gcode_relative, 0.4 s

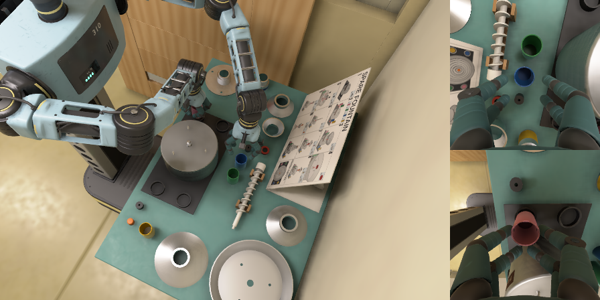R 319 134 82, 0 0 -100, 100 1 0, 34, tips 19 -24 131, 19 26 131, -19 11 127, -19 -12 127. L 537 64 89, 4 -26 -97, -98 -18 0, 52, tips 19 34 131, 19 -34 131, -19 -34 131, -19 34 131. Base. Camera 670 -397 1143, -16 38 -91, 91 42 1

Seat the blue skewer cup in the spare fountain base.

T1 G91 G1 X1.2 Y0.5 Z-5.3 A0.0 B0.0 C0.0 S19.5
T2 G91 G1 X0.9 Y0.2 Z-19.4 A0.0 B0.0 C0.0 S52.1
